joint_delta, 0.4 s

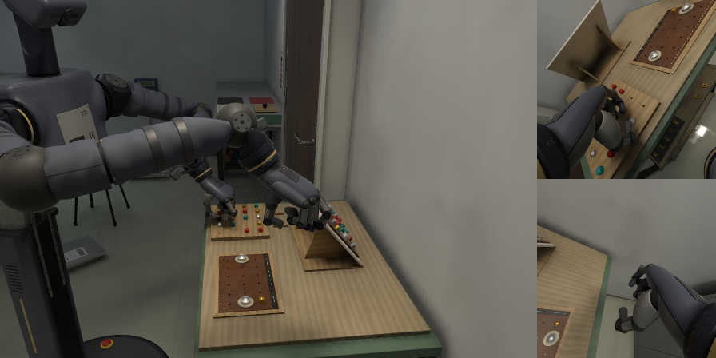R joints 92 37 -82 75 -114 70 -140, 701 -220 254, 0 0 -100, 100 0 0, 28, tips 16 17 107, 16 77 108, 6 43 74, -10 40 66, -21 39 59. L joints 57 54 -87 132 24 -74 77, 426 152 43, 0 0 -100, -99 15 0, 10, tips 17 -29 106, 18 -65 108, 6 -44 74, -10 -40 66, -22 -39 59. Torso joints 737. Base. Camera 782 -857 625, -19 90 -39, 98 21 1

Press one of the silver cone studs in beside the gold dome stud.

R500500500500500500500501t500500499i500500500m500500500r500500500l500500499 L490504496495489510500500t499500500i501500500m499500499r500500500l500500500 B500500500
